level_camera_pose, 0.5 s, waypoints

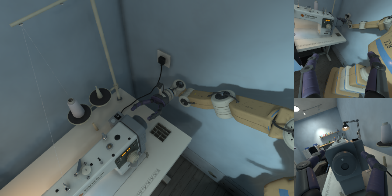R -51 691 416, -73 -13 -67, -66 37 65, 96, tips 0 -56 146, 0 56 147. L 106 576 -218, -1 41 91, 88 -43 20, 126, tips 0 75 146, 0 -74 147. Camera 920, -3 81 58, 100 4 0
R487673354427487433434537565096t500500500i500500500 L526644196499541591588457520126t500500500i500500500

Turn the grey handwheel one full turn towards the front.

R485652357423474442437531571096
